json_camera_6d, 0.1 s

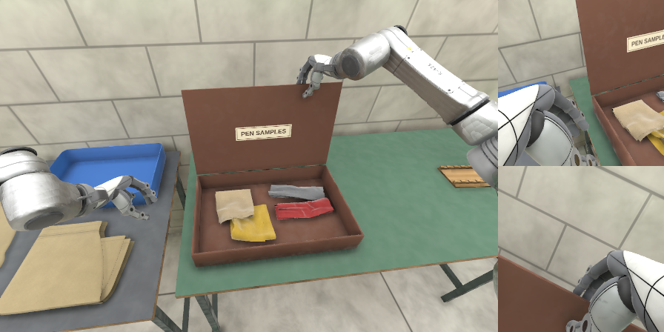R 178 -252 713, -25 43 87, -11 -90 41, 35, tips 14 25 134, 25 76 136, 7 76 135, -11 44 71. L -267 108 580, 44 62 66, 12 68 -72, 35, tips 14 -25 134, 25 -76 135, 7 -76 135, -11 -44 72. Base. Camera 1512, 0 -73 -69
{"right": {"position": [0.178, -0.252, 0.713], "rotation": [-0.963, -0.012, -0.270, -0.105, -0.904, 0.413], "gripper": 0.035, "thumb": [0.014, 0.025, 0.134], "index": [0.025, 0.076, 0.136], "middle": [0.007, 0.076, 0.135], "ring": [-0.011, 0.044, 0.071]}, "left": {"position": [-0.267, 0.108, 0.580], "rotation": [0.892, -0.393, -0.224, 0.119, 0.682, -0.721], "gripper": 0.035, "thumb": [0.014, -0.025, 0.134], "index": [0.025, -0.076, 0.135], "middle": [0.007, -0.076, 0.135], "ring": [-0.011, -0.044, 0.072]}, "base": [0.000, 0.000, 0.000]}

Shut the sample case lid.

{"right": {"position": [0.178, -0.251, 0.710], "rotation": [-0.963, -0.011, -0.270, -0.105, -0.905, 0.413], "gripper": 0.036, "thumb": [0.014, 0.025, 0.134], "index": [0.025, 0.076, 0.136], "middle": [0.007, 0.077, 0.135], "ring": [-0.010, 0.044, 0.071]}, "left": {"position": [-0.267, 0.108, 0.580], "rotation": [0.892, -0.392, -0.224, 0.119, 0.682, -0.721], "gripper": 0.035, "thumb": [0.015, -0.025, 0.134], "index": [0.026, -0.076, 0.136], "middle": [0.007, -0.076, 0.135], "ring": [-0.011, -0.044, 0.071]}, "base": [0.000, 0.000, 0.000]}
